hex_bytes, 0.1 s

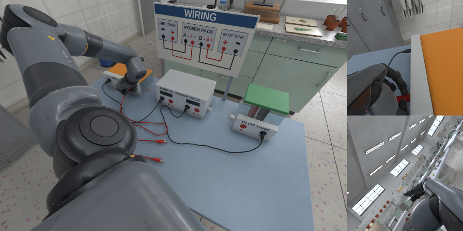R 376 -3 190, 8 -12 99, 99 -13 -10, 96, tips 17 -13 122, 29 106 123, 6 107 125, -18 107 121. L -239 527 645, 9 94 32, 100 -8 -6, 0, tips 15 -36 106, 25 -57 108, 6 -45 64, -14 -43 56. Base. Head 49 49. Camera 566, 0 75 66, 100 0 0

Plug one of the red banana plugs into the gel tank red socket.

80080080080080080000080080080080080080080080080080080080081080E8058027F87F4FFF800800800800800800800800800800800800800800800800800
